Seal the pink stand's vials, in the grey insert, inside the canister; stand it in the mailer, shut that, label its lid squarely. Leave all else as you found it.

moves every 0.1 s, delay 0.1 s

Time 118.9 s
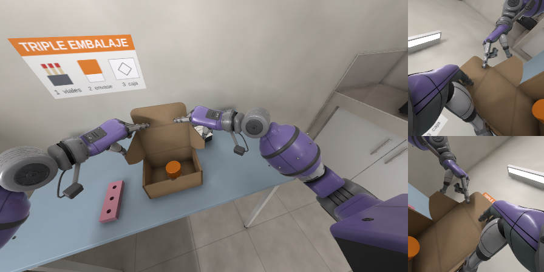C542 R488574342438568539430430510072t516488623i515606624m506543575r490540566e587586280 L445574329530568567447570452072t516512622i515394624m506456574r490460566e390575221

R507496501495498526500t501503501 L494497497511502476500t501501499e527537483
R508498502494499526500t502502501 L492498497510500475500t501504498e542549486
R509500502493500527500 L491500496509499475500t501503499
R509501502493501526500t501502501 L491501496508499474500
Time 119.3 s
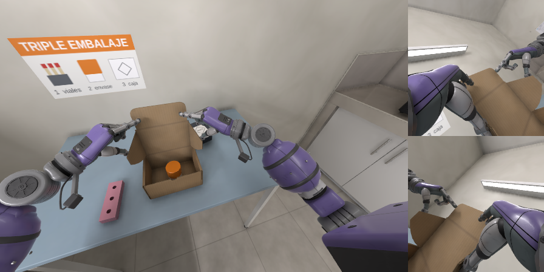C542 R490573342419547534455412515072t516488623i515606624m506543575r490540566e582596268 L443572328549547574471588462075t515515620i515394624m506456574r490460566e404591214

R509501503491501524500 L491502497506499475500
R507503504489501523500t501502500 L492504499503500475500
R504505506485500521500 L494505502499500475500
R501506507481499518500 L496506505494501474500
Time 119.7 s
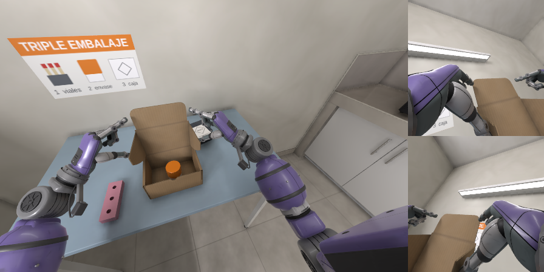C542 R493573344408524530485406531071t516488623i515606624m506543575r490540566e568605259 L439572327560524576505594466075t515516621i515394624m506456574r490460566e421602214

R499506508478497514500t499502500 L497507508490503476500e506502503
R497506509478495511500t502502500 L498507510488506479500e494497504
R493506509480491505500t498502500 L501506511487509485500e481490507
R490506508482488500500t503501501 L505506512485511490500e473485510
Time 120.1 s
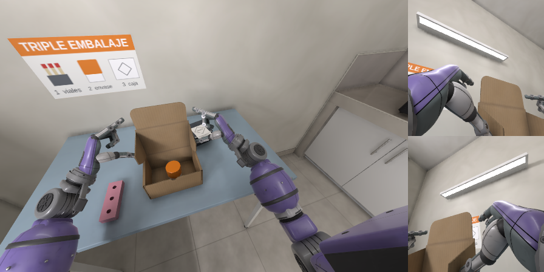C542 R492575347403517516495418557070t515489622i515605624m506543575r490540566e569604261 L439575331572517567528582450075t515516621i515394624m506456574r490460566e419601216

R490504506486488497500t503500501 L506504511487511495500e472482512
R491504505490491496500 L505503509490510497500e478485512
R494502502495495498500t503500500 L503502504494506499500e487491507
R498500500498498499500t502500500
